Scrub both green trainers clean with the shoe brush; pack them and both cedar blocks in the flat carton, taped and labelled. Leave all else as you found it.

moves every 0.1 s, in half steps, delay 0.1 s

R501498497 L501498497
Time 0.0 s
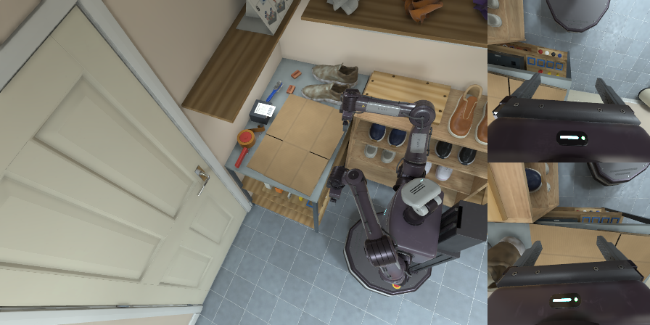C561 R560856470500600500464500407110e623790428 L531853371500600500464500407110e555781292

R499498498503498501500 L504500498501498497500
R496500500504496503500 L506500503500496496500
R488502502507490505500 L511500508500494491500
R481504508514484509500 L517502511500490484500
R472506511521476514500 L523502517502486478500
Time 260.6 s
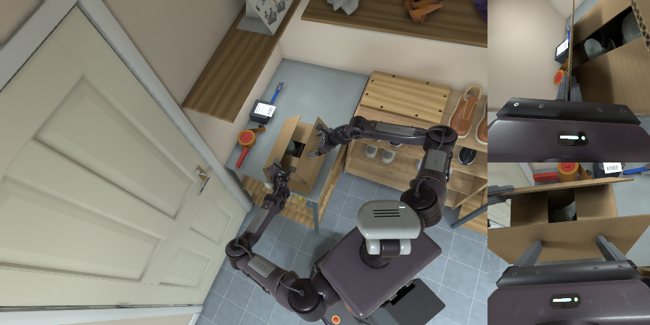C561 R510832428445579527544500590110e618764381 L465834415490542590558576471003e432772293

R476528511
R480528509
R483528507
R487532505
R490532503
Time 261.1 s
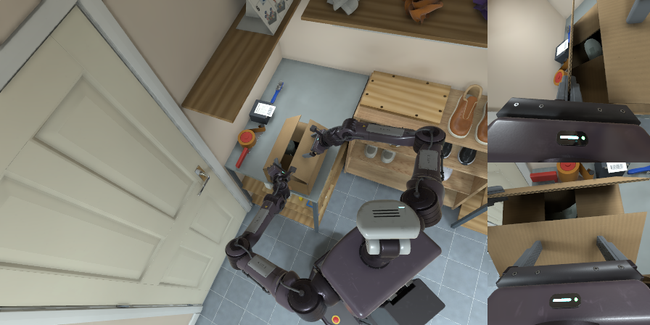C561 R504839431445579527544500590110e611768384 L465834415490542590558576471003e432772293

R494530501
R496524500
R497518499
R499512498
L501498497
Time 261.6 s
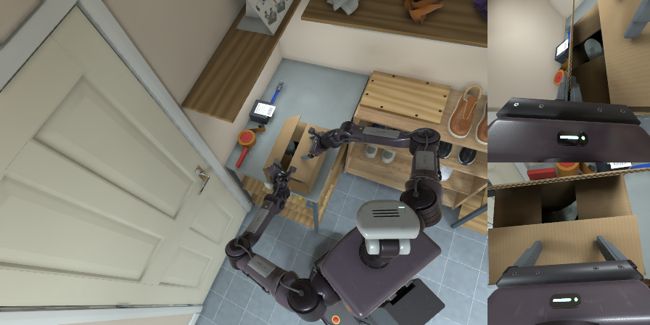C561 R503845432445579528545500589110e609770384 L465834415490542590558576471003e432772293

hold
hold
L501498497503502501540
L501498497503502501540
L501498497502502499540
L501498497502502499540
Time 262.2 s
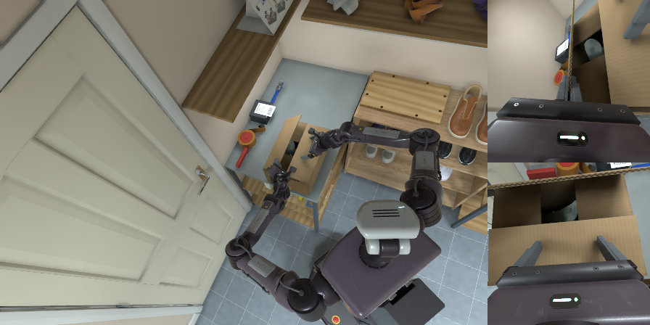C561 R503845432445579528545500589110e608770384 L465835415490542590558577471010e433772293

L501498497500502500540
L499498498501502502540
L499498498503500501537
hold
L498500496500500500500
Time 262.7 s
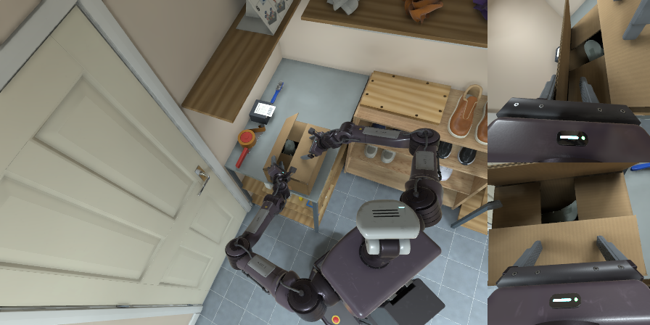C561 R503845432445578528545500589110e608770384 L465834415491541591557577471043e432772293

hold
hold
hold
hold
hold
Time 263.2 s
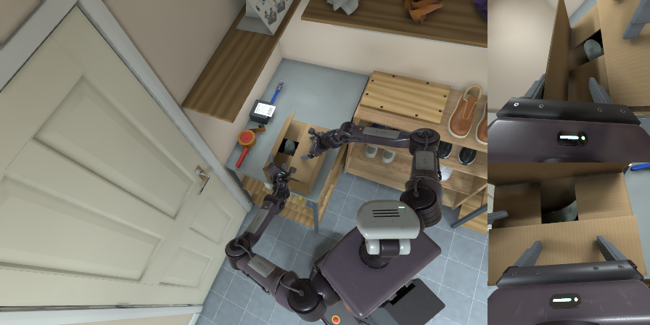C561 R503845432445578528545500589110e608770384 L465835415491541591557577471080e432772293

L501498497499500498500
L501496497496500493500
L501496497493500488500
L500496496490500478500
L500494496488500473500
L500494496484500470500
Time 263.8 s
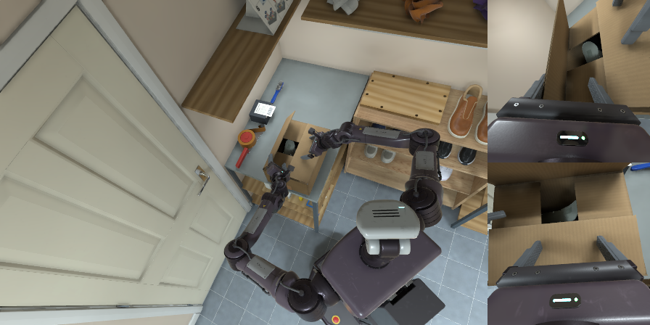C561 R503845432445578528545500589110e608770384 L466834415495546588565569467080e431772292

L502492495483500468500
L502492495483500468500
L502492495484500470500
L502490495486500469500
L502490495485500467500
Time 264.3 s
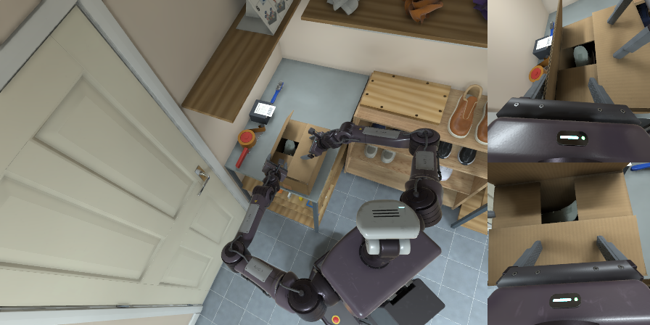C561 R503845432445578528545500589110e608770384 L466832414511559580581541459080e430770290

L502492495483500468500
L502490495484500470500
L502490495487500471500
L503492494489500476500
L503496494491502484500
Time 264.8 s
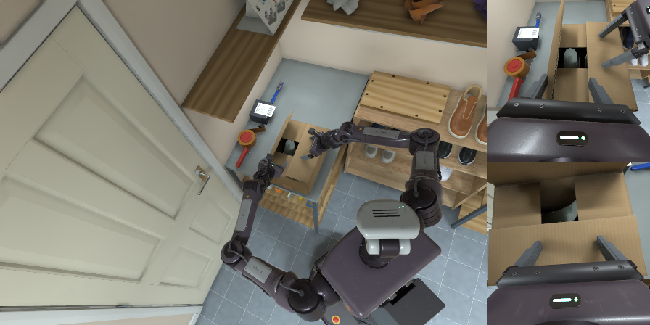C561 R503845432445579528545500589110e608770384 L467830413529564571589509455080e430769291

L503498496
L504500495499500498500
L510504493
L515508490
L518514488
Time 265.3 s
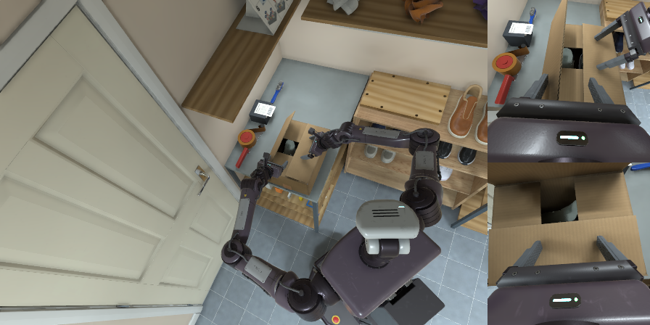C561 R503845432445579528545500589110e608770384 L468830413534564569589500455080e430770292

L522518486
L522522486
L520524487
L518528488
L518532488
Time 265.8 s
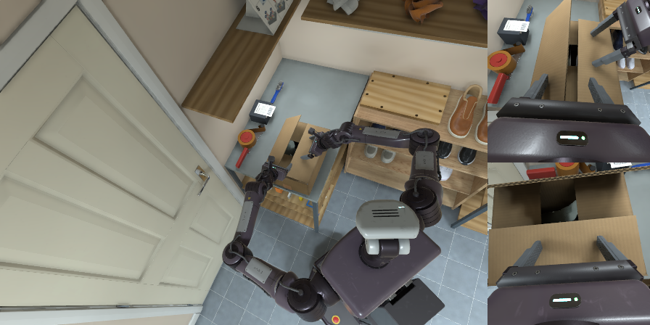C561 R503845432445579528545500589110e608770384 L472834410534564569589501455081e431772290

L517534489
L513534491
L510534493
L507534492
L503526494
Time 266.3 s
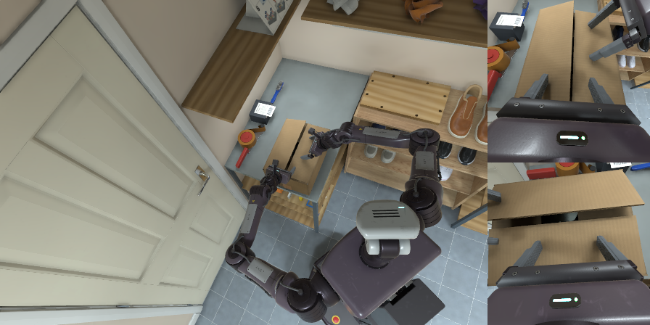C561 R503845432445578528545500589110e608770384 L476841409534564569589501455080e433776290

L502520495
L500514496
hold
hold
hold
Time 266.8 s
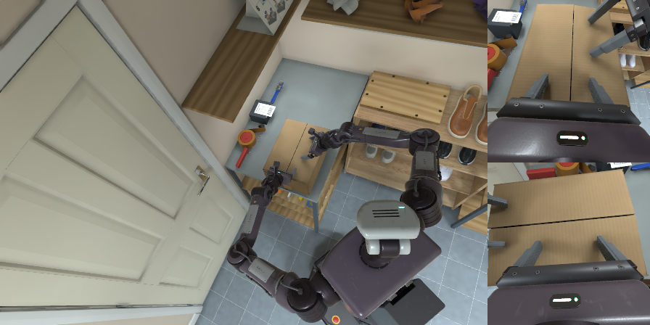C561 R503845432445578528545500589110e608771384 L477845409534564569589501455080e433777291

R506496494 L496498493
R513484491 L493486488
R522466486 L490466481
R529450482 L490450473
R534440479 L489436472
R535438477 L488430470
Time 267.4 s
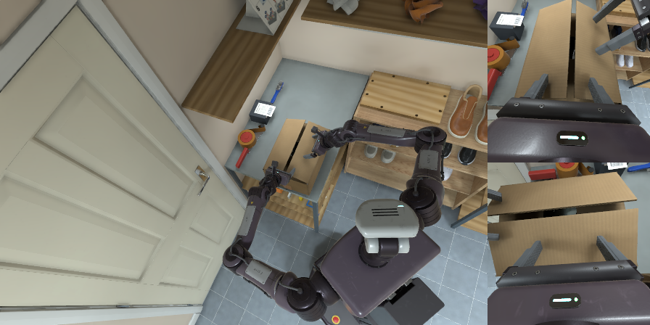C561 R507839430445579528545500589110e614767383 L475837406535564569589500455080e430774287

R533434469502498504500 L498424467500504500500
R529432457502494508500 L514422463502510499500
R522434436506488515500 L542424455504518500500
R512438421509482520500 L565432452505524502500
R506448422509482520500 L568444457505524502500
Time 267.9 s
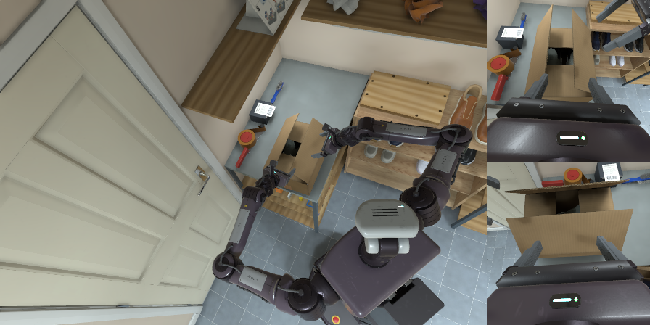C561 R516821420439574527541500591110e629757376 L478817396540563567586501448080e423766279

R502460436506486520500 L554460466505520502500
R497476456506490515500 L536474478503516501500
R495486473503492510500 L520484487502510499500
R498494488 L510494493
L502498495
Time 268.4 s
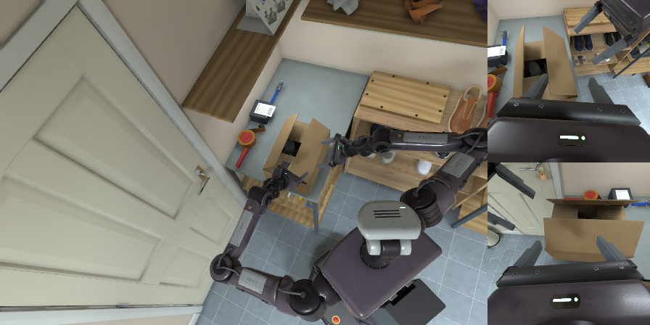C561 R516811405425562523529500596110e639750367 L492807389550561562576505435080e422763279

R500498496
hold
hold
hold
R499498498
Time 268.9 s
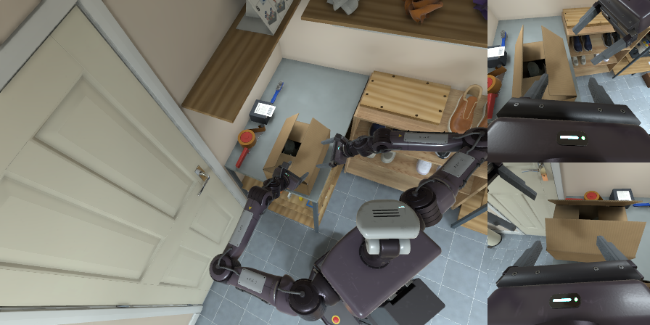C561 R516811404425562522529501596110e639750367 L492807388550561562575504434080e422763279

R498498501
hold
hold
hold
B502500502
B507501509
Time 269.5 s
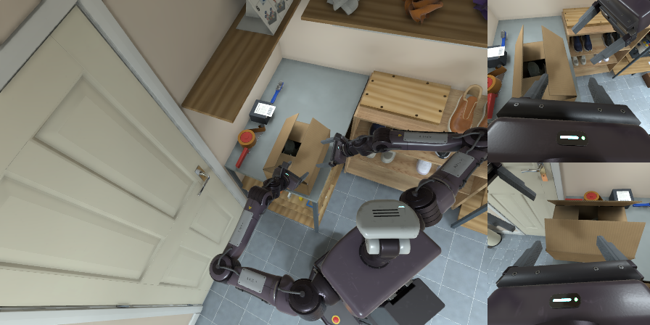C561 R516811405425562522529501596110e639750367 L492807388550561562575504434080e422763279

B514503518
B521506527
B528508535
B534509542
B538511549
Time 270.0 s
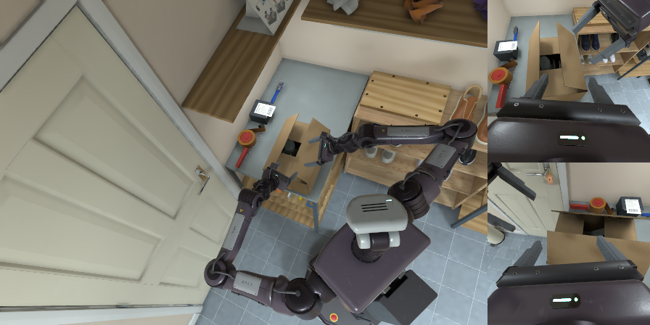C561 R499811408423562516521501598110e623751381 L476807389545561565580505441080e415763275

B541512553
B544513557
B546513559
B546513560
B545513559
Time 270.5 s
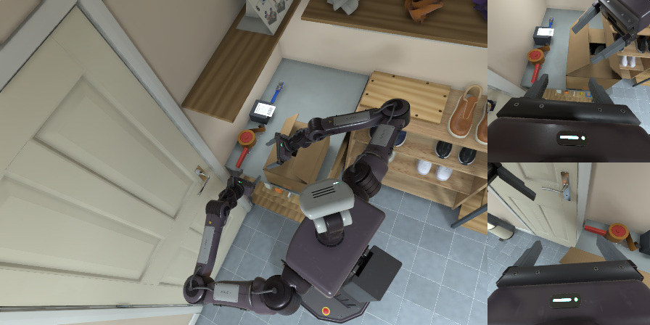C561 R451811409421562500500501600110e579750409 L433807386530561573591504459080e397763261

B544513557
B541512552
B537511547
B532509542
B527507535
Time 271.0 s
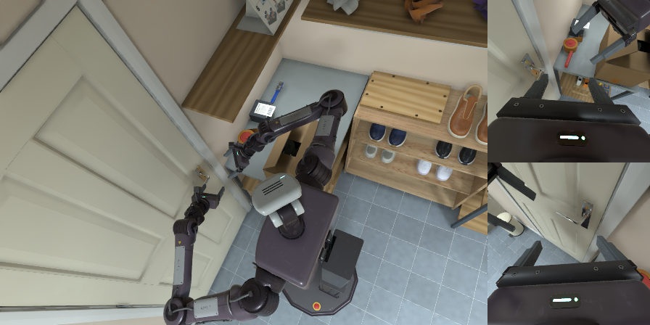C561 R403811400423562483479501598110e530750427 L390807374514561578598504479080e382763244

B521505526
B513503517
B506501508
hold
hold
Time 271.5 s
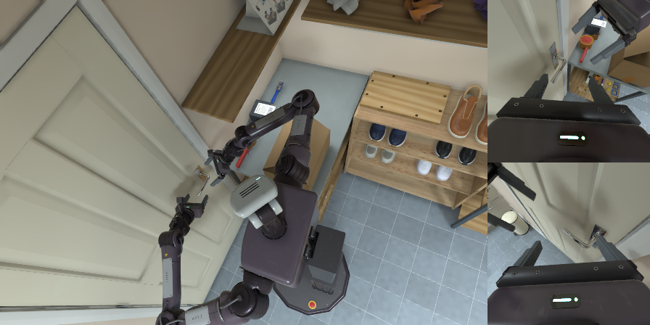C561 R384811393425562476470501595110e508750431 L374807366507561579599504488080e378763236

hold
hold
hold
hold
hold
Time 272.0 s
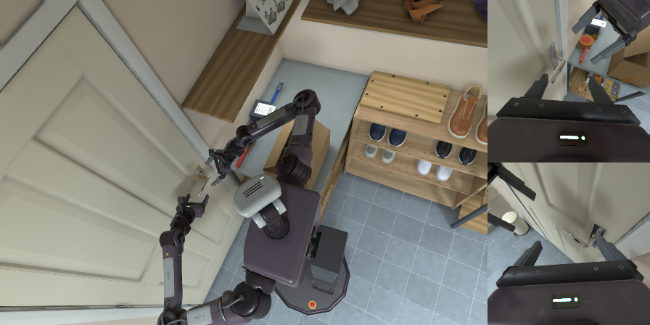C561 R385811394425562476470501595110e508750432 L374807367507561579599504488080e378763237

hold
hold
R503502501499504498460
R504508507496510497460
R509514516493516495460
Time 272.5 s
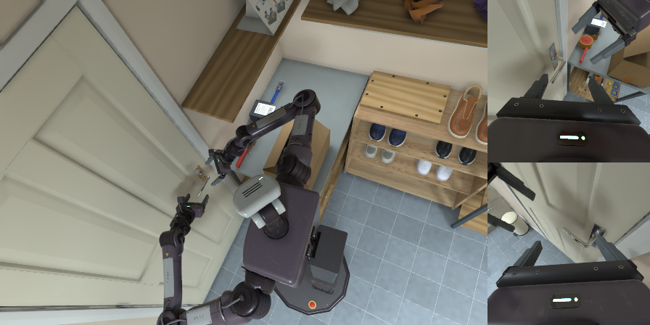C561 R385811394425562477472501596110e508750432 L374807367507561579599504488080e378763237

R512520526491524491500
R516530534487536489500
R521540543483544484466
R525548555479552482500
R527554563478560480500
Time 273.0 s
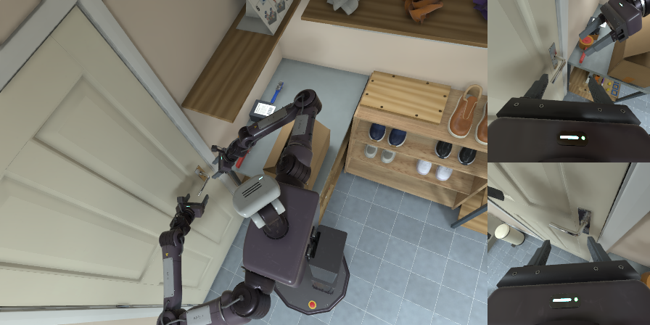C561 R389819403427567490500514599070e509750431 L374807367507561579599504488080e378763237

R531558565477564478500
R532558564474564478500
R534560563474564478500
R535560565474566478500
R534560563474566478500
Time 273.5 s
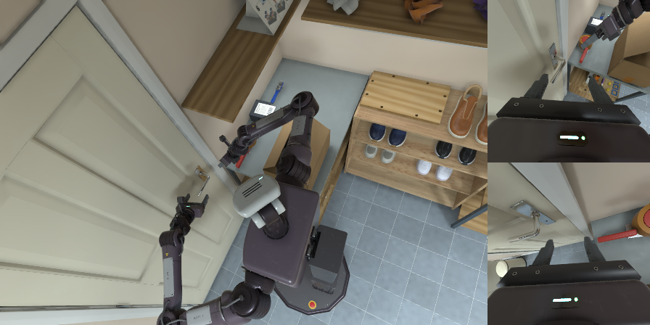C561 R397836422444582512559529575060e505753432 L374807367507561579599504488080e378763237

R536560562474568478500
R537558560474566478500
R536556558474566478500
R535556556474566478500
R533554553475562479500e443530495
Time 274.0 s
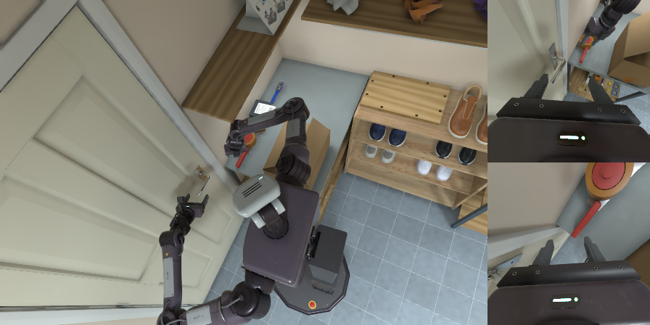C561 R406853440474595516596524515060e496762432 L374807367507561579599504488080e378763237

R530546547479554482500
R526538540483546484500
R521530530486538487500
R516522521490528490500
R511514512493518492500
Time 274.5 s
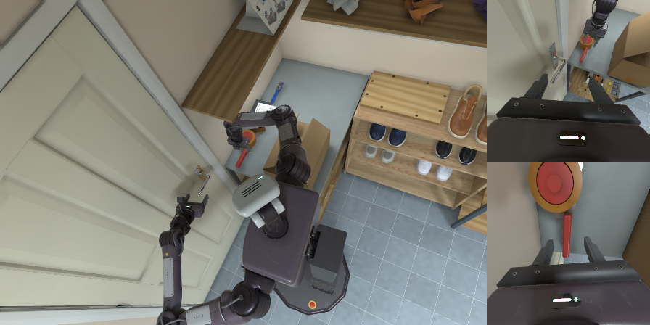C561 R414866453496600504593505464060e483769430 L374807367507561579599504488080e378763236

R508508507495512496500
hold
hold
hold
hold
